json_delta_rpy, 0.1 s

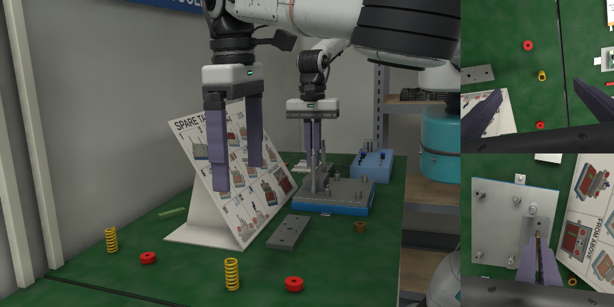R 392 -109 104, 1 0 -100, 100 1 1, 6. L 401 360 204, 1 0 -100, 0 100 0, 128. Base. Camera 152 927 370, 41 -89 -22, -91 -41 -6

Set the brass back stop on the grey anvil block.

{"right": {"position": {"x": 0.3, "y": -0.1, "z": -2.2}, "grip": 0.00}}
